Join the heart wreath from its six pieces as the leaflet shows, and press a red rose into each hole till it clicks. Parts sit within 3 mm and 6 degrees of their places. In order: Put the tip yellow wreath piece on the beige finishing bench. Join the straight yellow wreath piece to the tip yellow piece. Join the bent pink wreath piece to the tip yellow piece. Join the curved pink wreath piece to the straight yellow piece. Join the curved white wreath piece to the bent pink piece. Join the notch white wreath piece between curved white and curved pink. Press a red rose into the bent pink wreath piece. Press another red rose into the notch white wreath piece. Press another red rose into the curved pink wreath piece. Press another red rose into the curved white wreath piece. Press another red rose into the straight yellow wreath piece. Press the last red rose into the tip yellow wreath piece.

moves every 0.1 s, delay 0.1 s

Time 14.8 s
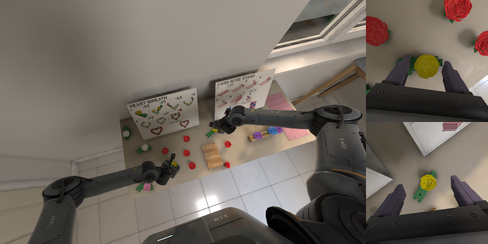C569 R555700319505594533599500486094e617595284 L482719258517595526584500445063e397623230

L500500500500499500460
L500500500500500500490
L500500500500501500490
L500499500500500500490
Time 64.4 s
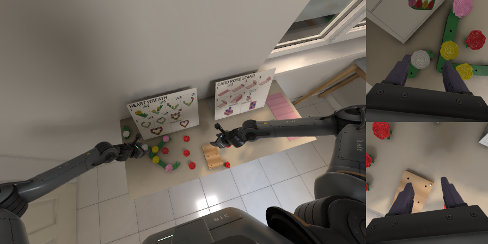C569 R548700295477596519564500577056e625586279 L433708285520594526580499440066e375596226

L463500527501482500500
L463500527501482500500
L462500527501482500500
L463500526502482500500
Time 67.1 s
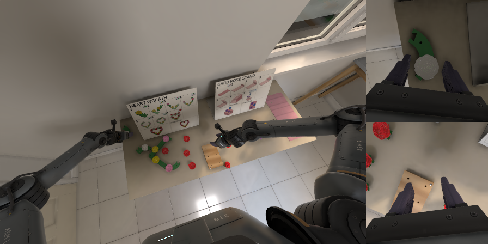C569 R548700295477596519564500577056e625586279 L396718311502593538600500496066e381603231

L500500500500500500460
L500500500500500500460
L500498499500500500490
L500488499500500500490
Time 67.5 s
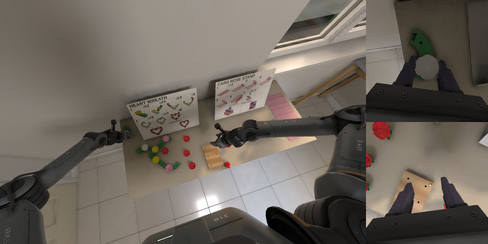C569 R548700295477596519564500577056e625586279 L397718311502593538600500496044e381603231

L501477497500500500490
L503470487
L508469473
L514481460e481483473
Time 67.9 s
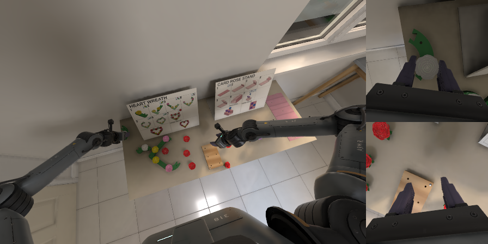C569 R548700295477595519564500577056e625586279 L398708307501593538600500496044e376598226

L520494455
L531500460500499500500
L541501469500497500500
L548501484500497500500
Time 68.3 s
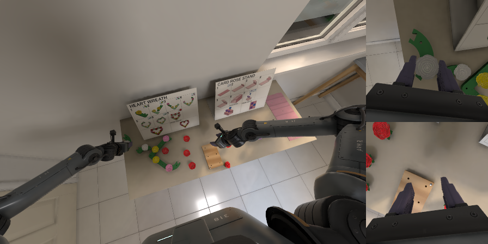C569 R548700294477596519564500577056e625586279 L409705289501593538600500498044e370594215

L553500496500497500500
L554500502499497500500
L554500503499497500500
L554500503500497500500
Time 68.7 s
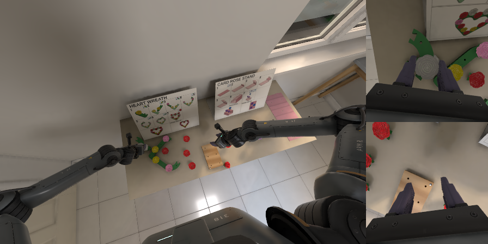C569 R548700295477596519564500577056e625586279 L432705286499593537600500502044e375600222

L554500503500497500500e529519530
L553500503500497500500e533519530
L553500504500497500500
L554500503500497500500
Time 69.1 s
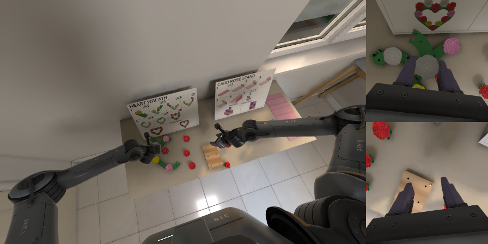C569 R548700295477596519564500577056e625586279 L456705288497593538600500507044e388609235

L554500503500496500500
L551500503500497500500
L547500503500497500500
L538500502
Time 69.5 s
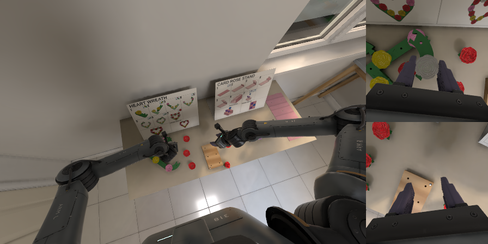C569 R548700295477596519564500577056e625586279 L479705289496593537599500512044e407619244

L529500501500499500500
L517500501500499500500
L508500501
hold
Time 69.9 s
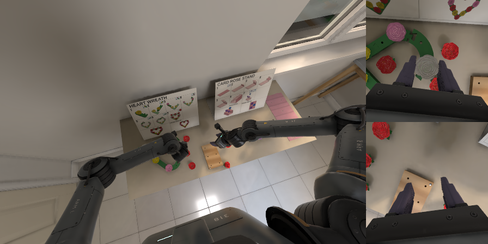C569 R548700295477596519564500577056e625586279 L491705289495593537599500514044e420624247

hold
hold
L494505501
L488510503
L488514503
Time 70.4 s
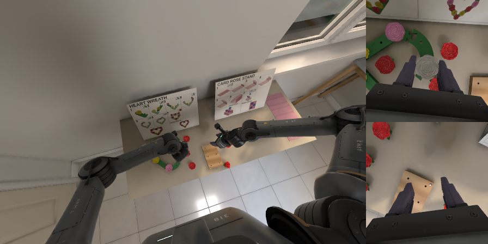C569 R548700295477596519564500577056e625586279 L490706290495593537599500514044e420624247

L492516502
L497515500
L498512500
L499509500
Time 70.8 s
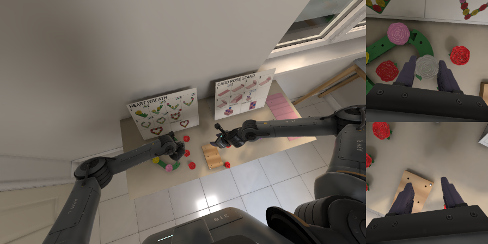C569 R548700295477596519564500577056e625586279 L486712291495593537599500514044e418623246

L500506500
L501505500
L501505500
L500504500
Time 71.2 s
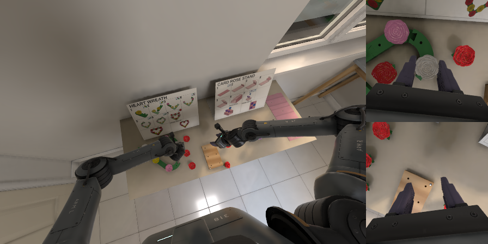C569 R548700295477596519564500577056e625586279 L486716291495593537599500514044e418623246

L499503499
L499502499500500500500
L499502500
hold
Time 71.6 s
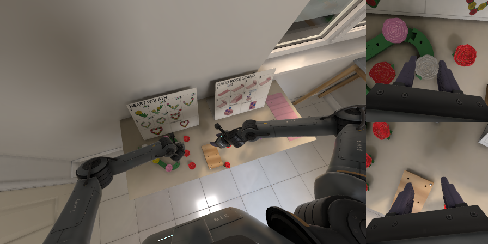C569 R548700295477596519564500577056e625586279 L486717291495592538599500514044e418623246

hold
L500497500497500499500
L500494499494500499500
R500500500
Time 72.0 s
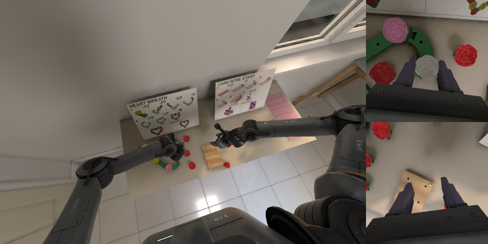C569 R548700295477596519564500577056e625586279 L486716291495593536599500514044e418623246

L501500500
hold
L500501500
L500502500
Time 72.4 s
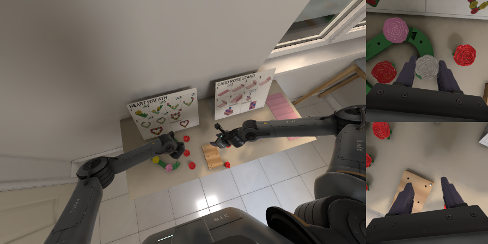C569 R548700294477596519564500577056e625586279 L486716290495594533599500514044e419624246

L500503500
hold
L500502500
hold
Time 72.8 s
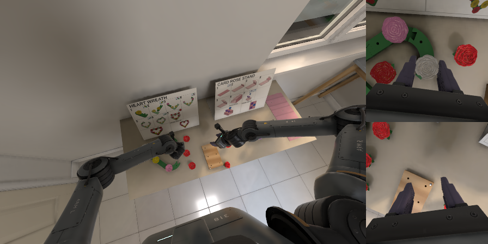C569 R548700294477596519564500577056e625586279 L486717290495594533599500514044e419624246

hold
hold
L500503501499500500500
L499505501
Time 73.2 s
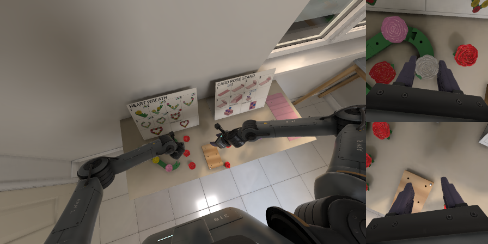C569 R548700294477596519564500577056e625586279 L486717290495594532599500514044e419624246

L500504500
L500503500
hold
hold
L500501500500500500522
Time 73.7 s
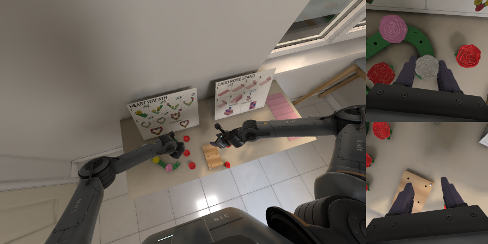C569 R548700295477596519564500577056e625586279 L486719291495595532599500514044e420624246

hold
hold
hold
hold
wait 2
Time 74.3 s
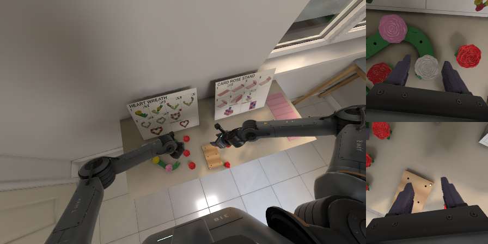C569 R548700294477596519564500577056e625586279 L486719291495595532599500514066e420624246

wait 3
L500490500
L498480500500499500500
L489475500500496500500
L477477499500492500500
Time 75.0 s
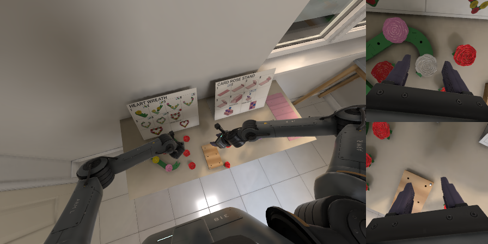C569 R548700295477596519564500577056e625586279 L486714291495595532599500515066e419624246

L464486498500488500500
L454496496500485500500
L449501496500484501500
L449501496500484501500
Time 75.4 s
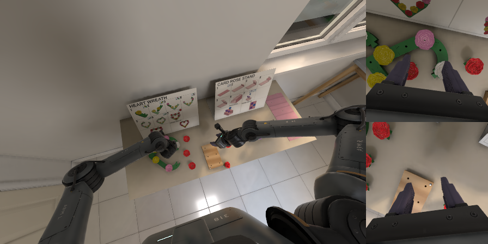C569 R548700295477595519564500577056e625586279 L471708290490595531595499531066e408622241

L450500497500485500500
L451500496500485500500
L453500496500486500500
L459500497501487500500
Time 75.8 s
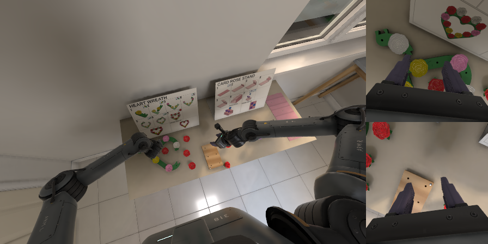C569 R548700295477595519564500577056e625586279 L448708288483595528585500553066e396620233

L468500498501490501500
L477500498500493501500
L486501499500496500500
L493501499
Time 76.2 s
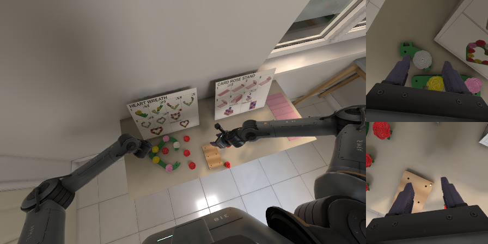C569 R548700294477595519564500577056e625586279 L433708287478594525575500566066e390618228

hold
L500500500
hold
hold
L500509500500499500500
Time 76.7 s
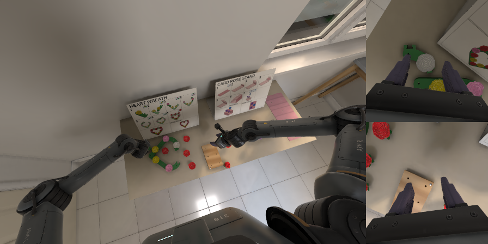C569 R548700295477596519564500577056e625586279 L432708287478594525574500567066e388617227

L501519500
L501522499
L501519500500500500500
L500513501
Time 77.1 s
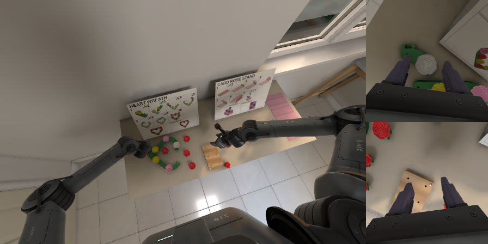C569 R548700294477596519564500577056e625586279 L432715287478594525574500568066e390619227

L500507501
L500503499
L500501499
hold
